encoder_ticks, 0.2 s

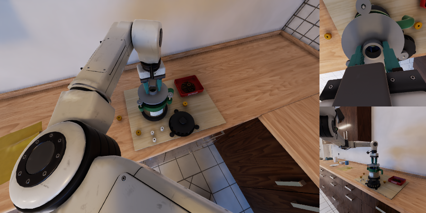R joints -58 78 87 83 -77 -91 -27, 844 125 194, 0 0 -100, 4 -100 0, 43. Torso joints 588. Base. Head -14 59. Camera 508 178 600, 50 -13 -86, -25 -97 0
1392,2931,3036,2988,1168,1007,1744,43,588,0,0,2048,1885,2717

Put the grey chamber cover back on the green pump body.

1393,2912,3045,2979,1186,1021,1750,34,588,0,0,2048,1886,2716
